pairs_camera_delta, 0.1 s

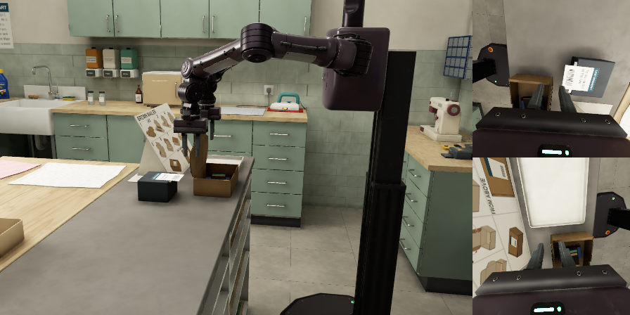R -120 -86 1680, -1 97 25, 99 4 -13, 30. L -155 -16 1419, -1 97 25, -99 -4 12, 30. Base. Camera 517, 2 -97 -26

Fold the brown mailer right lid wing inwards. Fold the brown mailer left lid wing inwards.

R: position x=-1 y=+1 z=+0 rotation rx=+0.0 ry=+0.0 rz=-0.2 grip=-30 | L: position x=-1 y=+1 z=+1 rotation rx=+0.0 ry=+0.1 rz=-0.2 grip=-30 | base forward=+0 left=+0 turn_left=+0.0
